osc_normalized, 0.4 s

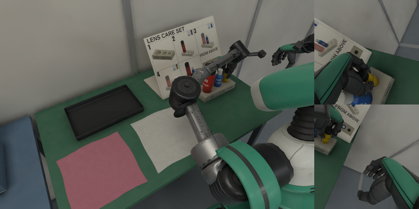R 462 -344 145, 0 0 -100, 100 -5 0, 46, tips 15 16 124, 21 77 125, 4 77 125, -12 77 122, -28 79 109. L 587 -161 78, 1 1 -100, -90 44 -1, 19, tips 15 -29 124, 21 -62 125, 4 -63 125, -12 -57 122, -28 -59 109. Base. Camera -33 470 707, 65 -26 -71, -40 -92 -3

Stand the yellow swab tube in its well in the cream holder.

[0.000, 0.000, 0.000, 0.000, 0.000, 0.000, 0.03, 0.000, 0.000, 0.000, 0.000, 0.000, 0.000, 0.000, 0.000, 0.000, 0.000, 0.000, 0.000, 0.000, 0.000, 0.000, 0.000, 0.000, -0.029, 0.000, 0.000, 0.000, 0.91, -0.008, 0.002, 0.000, 0.000, 0.000, 0.000, -0.002, -0.009, 0.000, 0.000, 0.000, 0.000, 0.000, 0.000, 0.000, 0.000, 0.000, 0.000]
